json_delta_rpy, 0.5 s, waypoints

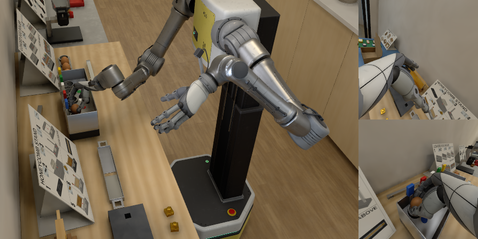R 653 -24 158, 45 20 -87, 48 -88 5, 28, tips 15 28 134, 25 69 135, 7 75 135, -11 47 60. L 428 478 494, 74 -36 -56, -41 -91 5, 104, tips 9 10 133, 25 -112 135, 6 -113 135, -11 -113 131. Base. Camera 695 1385 1267, -26 -72 -65, -95 29 6

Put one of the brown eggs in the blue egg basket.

{"right": {"position": {"x": -0.3, "y": -1.9, "z": 0.0}, "grip": 0.12, "thumb": {"thumb_x": -2.0, "thumb_y": 12.0, "thumb_z": -3.0}, "index": {"index_x": -0.7, "index_y": -5.6, "index_z": -1.9}, "middle": {"middle_x": -0.2, "middle_y": -6.6, "middle_z": -2.0}, "ring": {"ring_x": 0.0, "ring_y": 0.1, "ring_z": 0.0}}, "left": {"position": {"x": 0.1, "y": -0.3, "z": 0.2}, "rotation": {"roll": 0.1, "pitch": -0.1, "yaw": 0.0}}, "base": {"forward": 0.0, "left": -0.1, "turn_left": 0.0}}
